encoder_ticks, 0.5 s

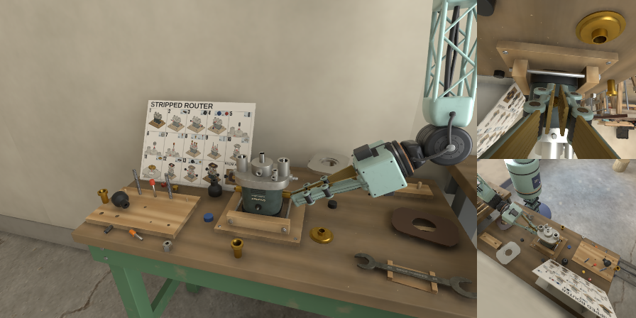R joints 73 60 134 109 64 -10, 471 -471 843, 86 8 -50, -5 100 7, 7. Torso joints 162. Base. Camera 429 156 1276, 29 -85 -45, -95 -29 -6
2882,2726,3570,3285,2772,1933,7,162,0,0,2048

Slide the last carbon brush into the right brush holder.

2880,2726,3570,3287,2773,1933,20,162,0,0,2048
